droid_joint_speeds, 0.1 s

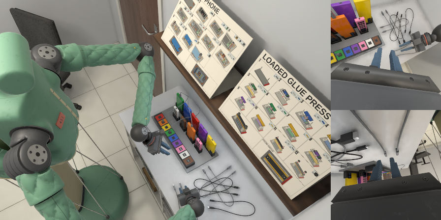R joints 37 49 -64 89 104 -62 93, 677 -225 52, -18 68 -71, -97 -26 0, 23. L joints 65 28 -98 125 18 -84 92, 608 -72 249, 64 -17 -75, -21 -98 4, 23. Torso joints 916. Base. Camera 577 -699 1625, 3 54 -84, 100 -9 -3

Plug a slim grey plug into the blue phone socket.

[-0.06, -0.13, -0.03, -0.10, -0.08, 0.07, -0.03, 0.79, 0.00, 0.00, 0.00, 0.00, 0.00, -0.01, 0.00, 0.79, -0.001, 0.000, 0.000, 0.00]
